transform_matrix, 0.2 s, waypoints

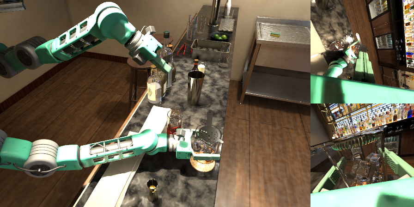R 694 -494 1156, 85 -53 0, -53 -85 0, 104. L 591 -334 1415, 62 -36 -69, 10 -84 53, 0. Base. Camera 261 -856 1772, 36 69 -62, 88 -47 -1
right matrix: -0.004 -0.528 0.849 0.694 0.001 -0.849 -0.528 -0.494 1.000 -0.001 0.003 1.156; gripper: 0.104
left matrix: 0.774 0.102 0.624 0.591 0.400 -0.843 -0.358 -0.334 0.490 0.527 -0.694 1.415; gripper: 0.000
base: 0.000 0.000 0.000

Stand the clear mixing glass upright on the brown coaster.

right matrix: -0.003 -0.528 0.849 0.689 0.001 -0.849 -0.528 -0.491 1.000 -0.001 0.003 1.157
left matrix: 0.774 0.102 0.625 0.591 0.400 -0.843 -0.358 -0.334 0.490 0.527 -0.694 1.415
